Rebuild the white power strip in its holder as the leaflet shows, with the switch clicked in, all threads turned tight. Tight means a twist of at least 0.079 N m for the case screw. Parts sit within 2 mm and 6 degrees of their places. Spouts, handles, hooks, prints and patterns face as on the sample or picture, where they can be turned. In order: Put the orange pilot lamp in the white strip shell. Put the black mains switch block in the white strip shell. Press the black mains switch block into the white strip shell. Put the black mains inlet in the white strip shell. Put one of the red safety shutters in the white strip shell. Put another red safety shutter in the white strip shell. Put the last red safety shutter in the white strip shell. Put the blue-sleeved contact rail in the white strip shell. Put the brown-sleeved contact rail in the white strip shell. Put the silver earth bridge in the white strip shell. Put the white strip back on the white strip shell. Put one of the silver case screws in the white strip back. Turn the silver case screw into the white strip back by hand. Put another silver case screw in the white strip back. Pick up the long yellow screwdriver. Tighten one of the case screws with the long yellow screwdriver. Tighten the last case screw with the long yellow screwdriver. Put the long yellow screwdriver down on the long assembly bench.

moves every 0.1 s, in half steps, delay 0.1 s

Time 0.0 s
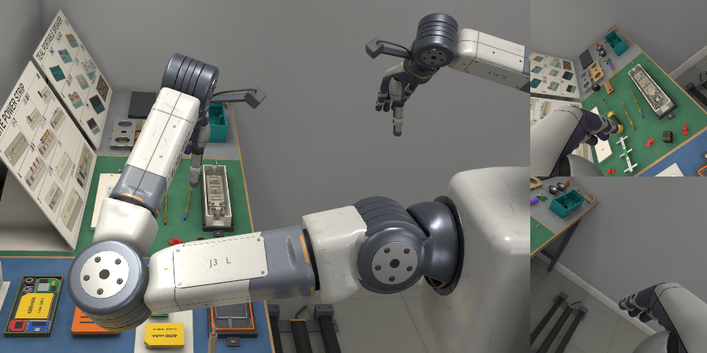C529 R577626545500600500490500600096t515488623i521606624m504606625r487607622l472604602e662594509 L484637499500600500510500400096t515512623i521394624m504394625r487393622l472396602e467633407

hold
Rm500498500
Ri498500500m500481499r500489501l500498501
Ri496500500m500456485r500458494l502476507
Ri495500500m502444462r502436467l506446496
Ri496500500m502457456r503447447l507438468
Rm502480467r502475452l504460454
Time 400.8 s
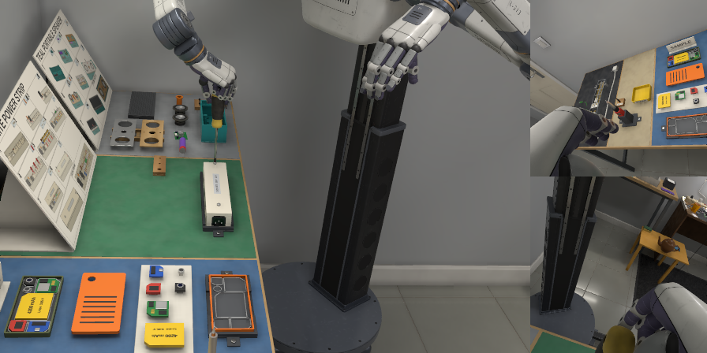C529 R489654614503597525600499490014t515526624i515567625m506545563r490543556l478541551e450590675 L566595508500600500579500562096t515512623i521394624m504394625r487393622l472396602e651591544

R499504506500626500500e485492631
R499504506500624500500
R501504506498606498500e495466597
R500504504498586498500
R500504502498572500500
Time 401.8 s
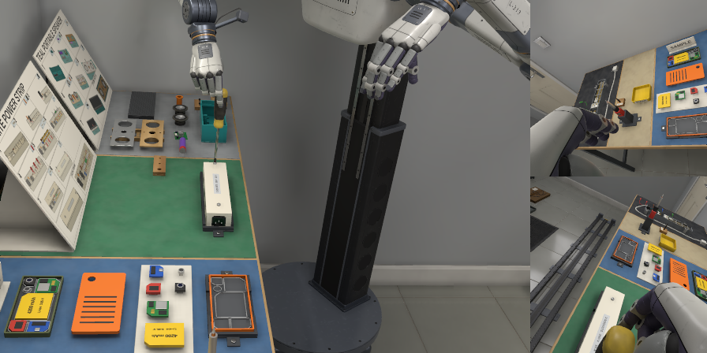C529 R490654614525597499499499400014t515526624i515567625m506545563r490543556l478541551e447582711 L566595508500600500579500562096t515512623i521394624m504394625r487393622l472396602e651591544

R500506500500586500500
R502506500500600500500e520588486
R502504498500612500500
R502504498500618502500e522596413
R502504498500614502500
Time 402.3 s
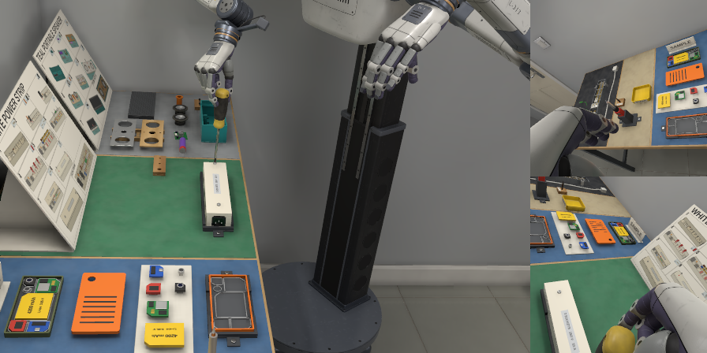C529 R490654614516597480423499436014t515526624i515566625m506545563r490543556l478541551e452604707 L566594509500600500579500562096t515512623i521394624m504394625r487393622l472396602e651591544

R502504498500598502500t503526491i503477492
R502504498500572502500e533560420
R502502500500546502500
R500502500500524502500
R500504500502510500500
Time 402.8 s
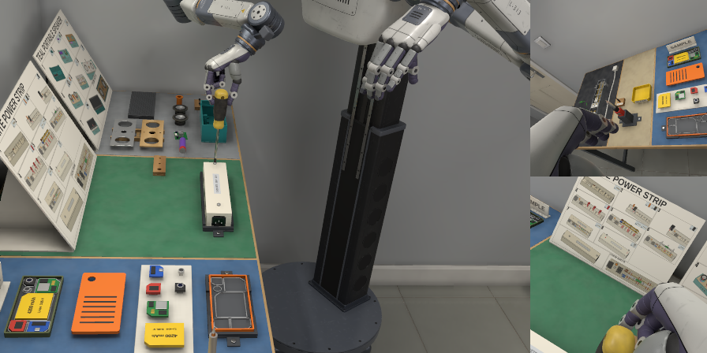C529 R490654613503597474401498483014t515526624i515567625m506545563r490543556l478541551e458616691 L566595508500600500579500562096t515512623i521394624m504394625r487393622l472396602e651591544

hold
hold
R500502500500500500500
R500500500
R498494500
R498488500500494500500
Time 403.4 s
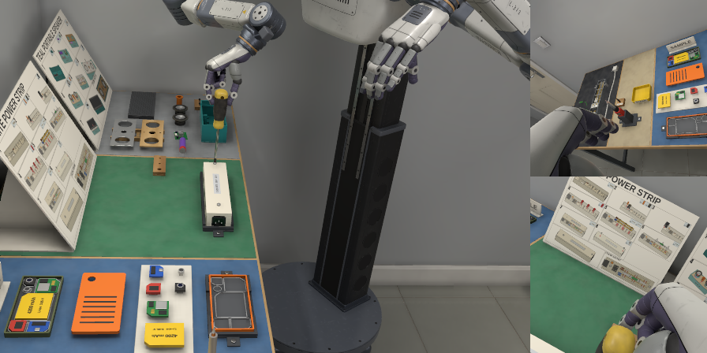C529 R490654613502597475401498486014t515526624i515567625m506545563r490543556l478541551e459617689 L566595508500600500579500562096t515512623i521394624m504394625r487393622l472396602e651591544

R500484500500482500500
R500486500500460500500
R498492500500434500500e466442570
R496498500500410498500e463422599
R496500498500392498500
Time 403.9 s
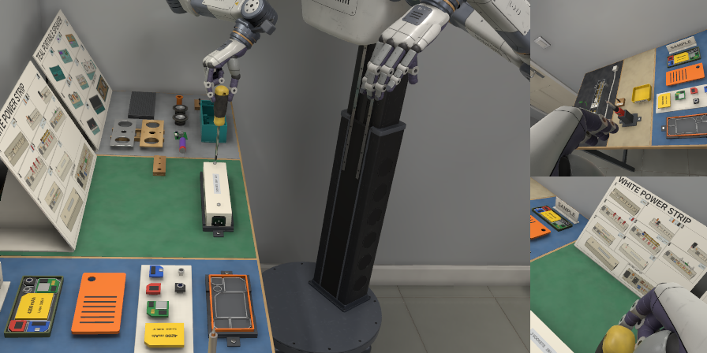C529 R490652613512597478414499448014t515526624i515567625m506545563r490543556l478541551e453607701 L566595508500600500579500562096t515512623i521394624m504394625r487393622l472396602e651591544

R496500498500386498500e477408593
R496498496500390498500
R498498496500400498500
R499496492498412498500e481420496
R497496492498424498500e481420474
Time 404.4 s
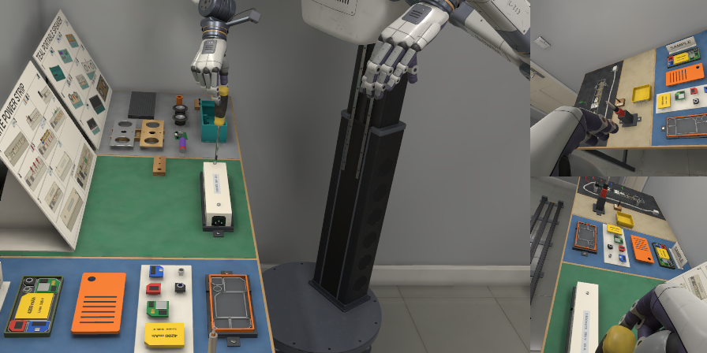C529 R491652613525597496484500401014t515526624i515567625m506545563r490543556l478541551e448588713 L566595508500600500579500562096t515512623i521394624m504394625r487393622l472396602e651591544

R495498495500432498500e483430462
R497500494500432498500
R499498494500430500500e496504464
R501498494500428500500e502546468
R504500496500426498500
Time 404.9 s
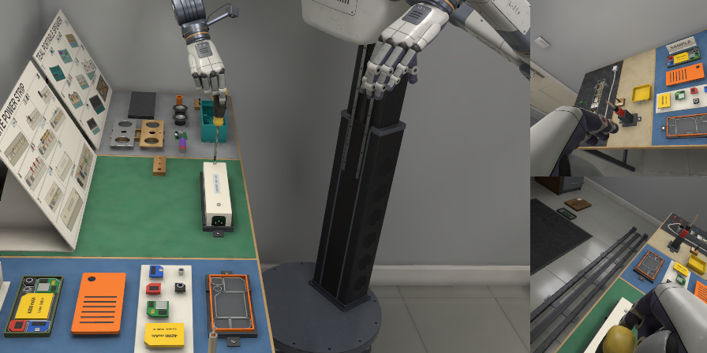C529 R490652612523597510540500408014t515526624i515567625m506545563r490543556l478541551e446582704 L566595508500600500579500562096t515512623i521394624m504394625r487393622l472396602e651591544

R503500494500410498500
R505498493500392500500
R507498491500378500500
R507500491502374500500
R507500493502384500500e528500374
